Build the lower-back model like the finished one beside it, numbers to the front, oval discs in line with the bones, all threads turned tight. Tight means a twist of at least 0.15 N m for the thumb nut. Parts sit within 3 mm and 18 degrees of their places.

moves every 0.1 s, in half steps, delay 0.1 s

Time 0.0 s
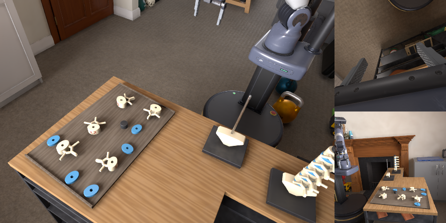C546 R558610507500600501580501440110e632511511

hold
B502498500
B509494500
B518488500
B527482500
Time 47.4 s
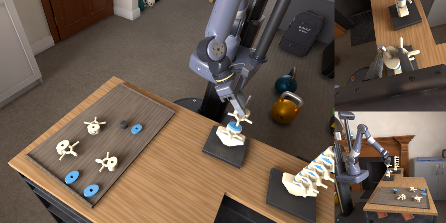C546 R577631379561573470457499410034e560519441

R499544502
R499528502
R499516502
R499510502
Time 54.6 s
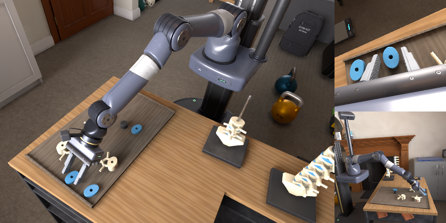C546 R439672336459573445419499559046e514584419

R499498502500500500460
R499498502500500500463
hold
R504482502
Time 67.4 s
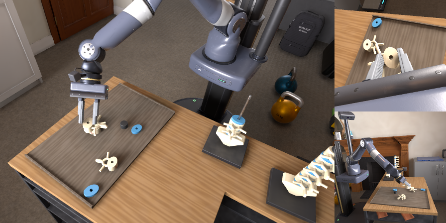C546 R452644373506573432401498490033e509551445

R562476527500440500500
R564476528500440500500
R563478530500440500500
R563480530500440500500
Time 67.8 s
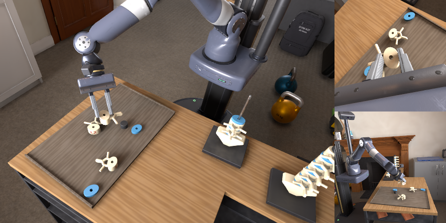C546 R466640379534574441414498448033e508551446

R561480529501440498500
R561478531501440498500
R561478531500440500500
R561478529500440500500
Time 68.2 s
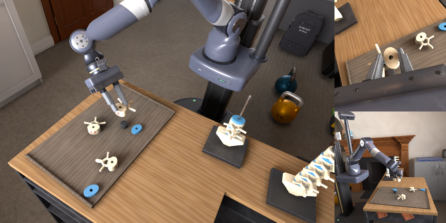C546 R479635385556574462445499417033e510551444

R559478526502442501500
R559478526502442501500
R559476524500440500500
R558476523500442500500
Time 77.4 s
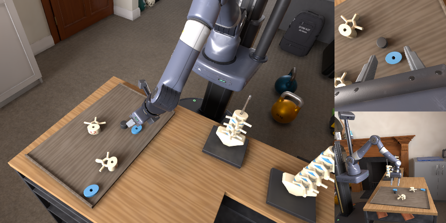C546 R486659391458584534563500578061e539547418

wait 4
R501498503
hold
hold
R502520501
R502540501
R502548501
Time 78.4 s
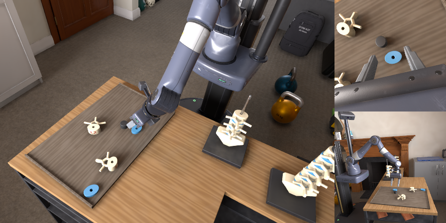C546 R486664391458584534563500578061e538549417

R499546502
R499534502
R501520503
R502508501
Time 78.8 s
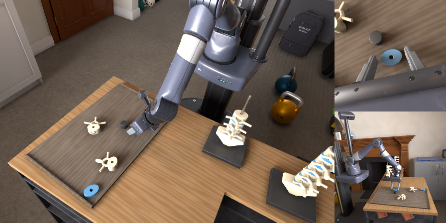C546 R486672391458584534563500578061e536555414

hold
hold
hold
R499498502498500499460
R499498502498500499460
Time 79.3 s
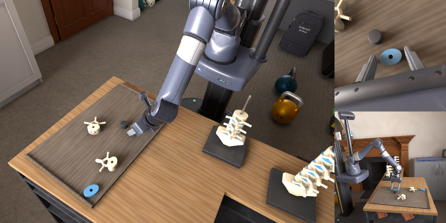C546 R486672390458585533563500578061e536555414

R501498503500500500460
R501498503500500500460
R501498503500500500490
R499498502500500500490
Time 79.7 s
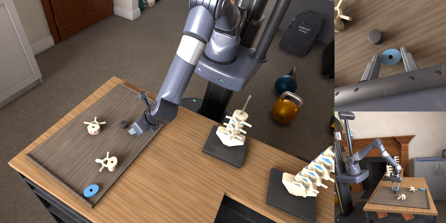C546 R486672391458585533563500578046e536555414

R501494503500500500490
R502470501
R508444501
R527420499499508502500
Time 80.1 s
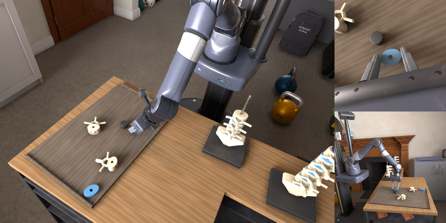C546 R487666391458585533563500578046e538550416

R547406497499518502500
R567404497500530500500
R576408496501542498500
R583412495501550498500
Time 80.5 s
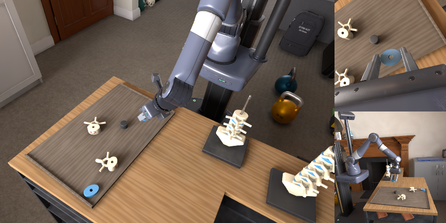C546 R499646390466585541578501563046e547539421

R590414494501552498500
R592420495501550498500
R595422494500550500500
R598424491500552500500
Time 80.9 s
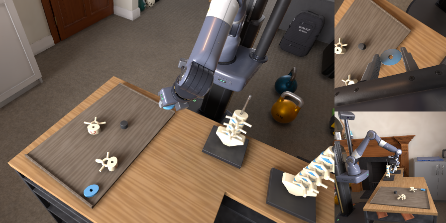C546 R519628388483585550595502530046e555532424

R601430490501552498500
R605434489501552498500
R607440490501552498500
R612444488499552497500
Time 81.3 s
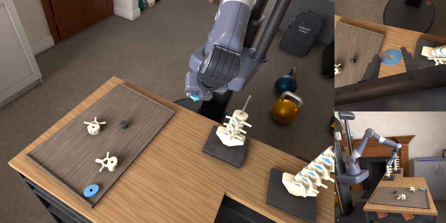C546 R542614385503585552600501492046e561528427

R616450485498550499500
R616456485500546500500
R613464486501538498500
R594480489499524497500
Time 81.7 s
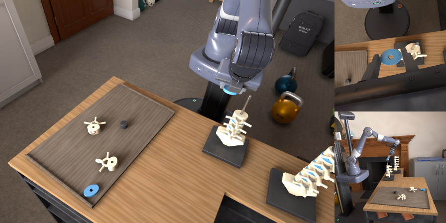C546 R566605382519586548592501461046e568524431

R571496492
R539508495
R514512498
R501508503
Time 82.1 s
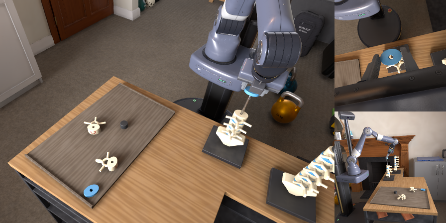C546 R576606380522586547590500457046e572524431

hold
hold
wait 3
R497500501
hold
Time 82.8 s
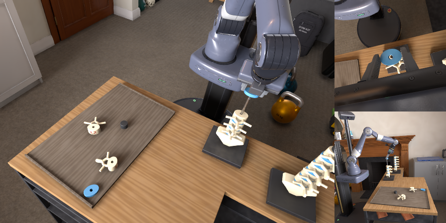C546 R576606380522586547590500457046e572524431

hold
hold
R501502503502500501500
R501504503
R500506504
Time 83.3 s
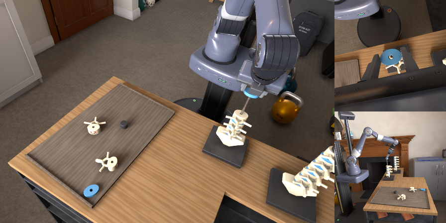C546 R576607380522585547590501457046e572524430

R498506504
R499510502
R499514502
R499524502
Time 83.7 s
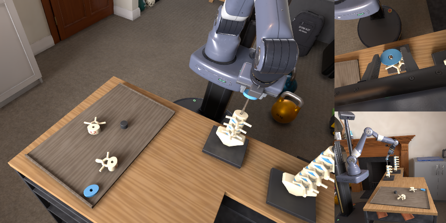C546 R576609380522585547590501457046e572525429

R499536502
R499556502
R498568504
R499558502
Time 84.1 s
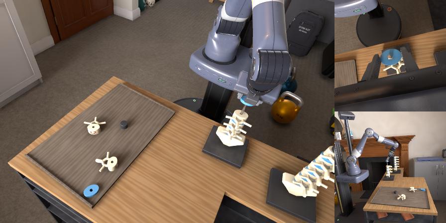C546 R576619380522585548590501457046e571528425

R499542502
R499528502
R499518502
R498508504
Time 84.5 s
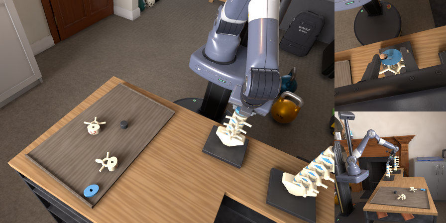C546 R576628380522585548590501457046e571531422

R499504502
R499502502
hold
hold
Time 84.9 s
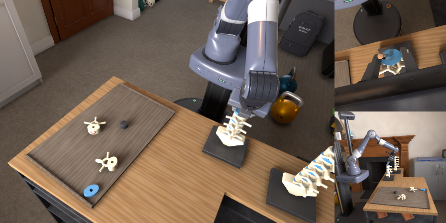C546 R576629380522585547590501457046e571531422

R499500502500500500515
hold
hold
hold
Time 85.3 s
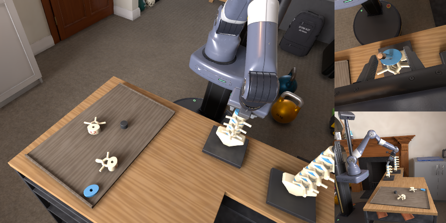C546 R576629380522585548590501457061e571531421

R492492492
R482482472
R458480462
R428486466
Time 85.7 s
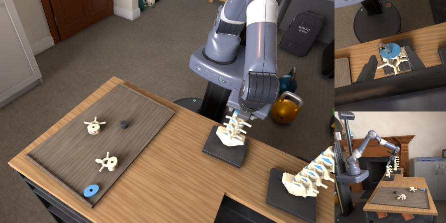C546 R572626375522585548590501457061e569534419

R401500481496496500497
R385510493489490504500
R375518502486486507500
R374522508483484508500
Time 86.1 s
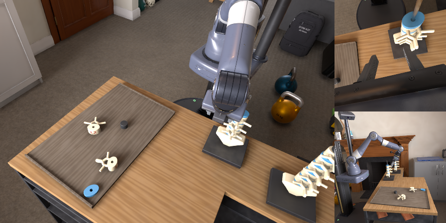C546 R548628372517588544593500462058e559537418

R376526513482482507500
R374528514482482507500
R377528516482482505500
R379528517481480505500
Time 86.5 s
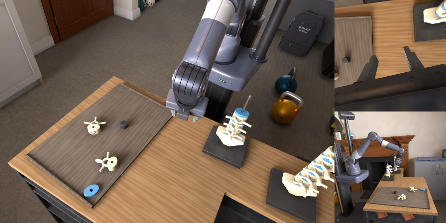C546 R521634375509594534597500475058e548538421

R380530519480482506500
R378530519480482506500
R381530518481482505500
R383530518481482503500
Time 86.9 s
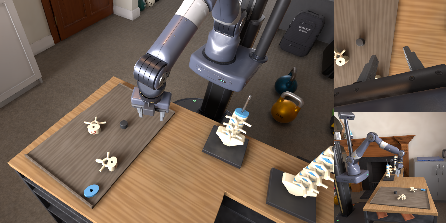C546 R494641379502598521599500488058e536541425

R383532518481482503500
R383532518479482502500
R384534517482484501500
R383536518482484501500
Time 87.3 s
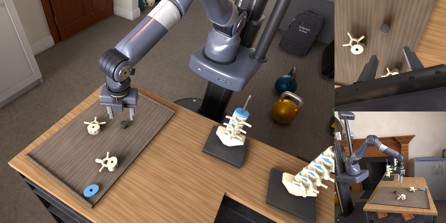C546 R469648383500600507600500501058e522549429

R390540517487488501500
R403540516491494500500
R433536512
R466528507499498502500
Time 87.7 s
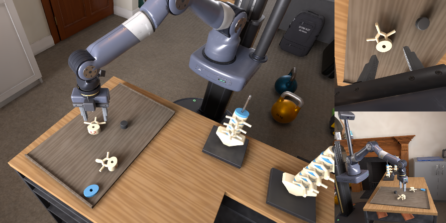C546 R448657386500600501600500507058e510564432

R491514500
R500506500
hold
hold
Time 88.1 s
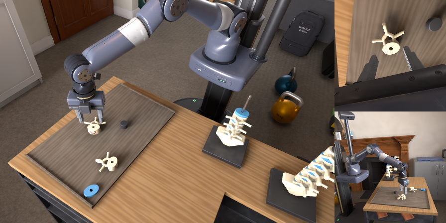C546 R447659386499600501600501508058e509566432

hold
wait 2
R504496502
hold
R503498499
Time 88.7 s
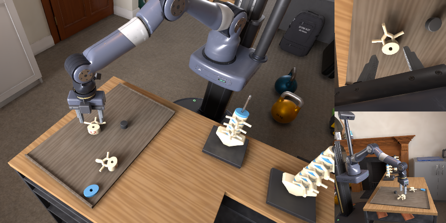C546 R447659386499600501600501508058e509566432

hold
hold
R501518503
R501538503498502499500
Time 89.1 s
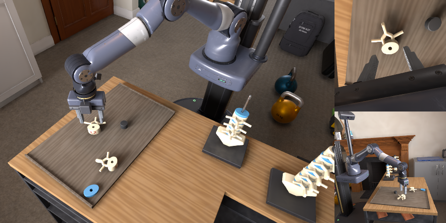C546 R447661386499600501600501508058e509566431

R501550503
R499546502
R499536502
R500520500
